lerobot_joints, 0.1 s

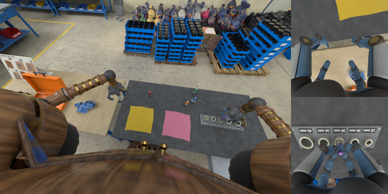R joints 95 66 -107 92 65 -76 -40, 483 -660 898, -1 0 -100, 72 69 0, 11, tips 0 -11 178, 13 -1 177, 0 20 180, -14 -2 178. L joints 74 62 -108 116 57 -88 82, 534 328 949, 0 1 -100, -82 -57 -1, 110, tips 0 65 179, 65 0 179, 0 -65 179, -65 0 179. Torso joints 516. Base. Camera 101 9 1744, 50 8 -86, 15 -99 0
{"right_j1.pos": 94.9, "right_j2.pos": 66.2, "right_j3.pos": -106.6, "right_j4.pos": 91.8, "right_j5.pos": 64.8, "right_j6.pos": -75.8, "right_j7.pos": -40.1, "right_grip.pos": 6, "right_thumb_x.pos": 0.0, "right_thumb_y.pos": -10.9, "right_thumb_z.pos": 177.7, "right_index_x.pos": 13.5, "right_index_y.pos": -1.3, "right_index_z.pos": 177.4, "right_middle_x.pos": 0.1, "right_middle_y.pos": 20.0, "right_middle_z.pos": 180.1, "right_ring_x.pos": -14.0, "right_ring_y.pos": -1.8, "right_ring_z.pos": 177.6, "left_j1.pos": 74.4, "left_j2.pos": 61.7, "left_j3.pos": -107.9, "left_j4.pos": 116.0, "left_j5.pos": 56.5, "left_j6.pos": -87.9, "left_j7.pos": 81.8, "left_grip.pos": 56, "left_thumb_x.pos": 0.0, "left_thumb_y.pos": 64.9, "left_thumb_z.pos": 178.9, "left_index_x.pos": 64.5, "left_index_y.pos": 0.0, "left_index_z.pos": 179.1, "left_middle_x.pos": 0.0, "left_middle_y.pos": -64.7, "left_middle_z.pos": 178.8, "left_ring_x.pos": -64.5, "left_ring_y.pos": 0.0, "left_ring_z.pos": 179.1, "t1.pos": 515.8, "forward.pos": 0.0, "left.pos": 0.0, "turn_left.pos": 0.0}

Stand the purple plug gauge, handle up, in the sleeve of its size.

{"right_j1.pos": 94.7, "right_j2.pos": 65.7, "right_j3.pos": -106.8, "right_j4.pos": 91.0, "right_j5.pos": 64.6, "right_j6.pos": -75.3, "right_j7.pos": -40.4, "right_grip.pos": 0, "right_thumb_x.pos": 0.0, "right_thumb_y.pos": -5.8, "right_thumb_z.pos": 174.8, "right_index_x.pos": -8.6, "right_index_y.pos": 8.3, "right_index_z.pos": 163.6, "right_middle_x.pos": 0.2, "right_middle_y.pos": -16.1, "right_middle_z.pos": 154.7, "right_ring_x.pos": 9.0, "right_ring_y.pos": 8.5, "right_ring_z.pos": 162.7, "left_j1.pos": 74.3, "left_j2.pos": 61.6, "left_j3.pos": -107.9, "left_j4.pos": 115.8, "left_j5.pos": 56.5, "left_j6.pos": -87.9, "left_j7.pos": 81.8, "left_grip.pos": 56, "left_thumb_x.pos": 0.0, "left_thumb_y.pos": 65.0, "left_thumb_z.pos": 178.9, "left_index_x.pos": 64.3, "left_index_y.pos": 0.0, "left_index_z.pos": 179.4, "left_middle_x.pos": 0.0, "left_middle_y.pos": -64.5, "left_middle_z.pos": 179.3, "left_ring_x.pos": -64.3, "left_ring_y.pos": 0.0, "left_ring_z.pos": 179.4, "t1.pos": 515.7, "forward.pos": 0.1, "left.pos": 0.0, "turn_left.pos": 0.0}
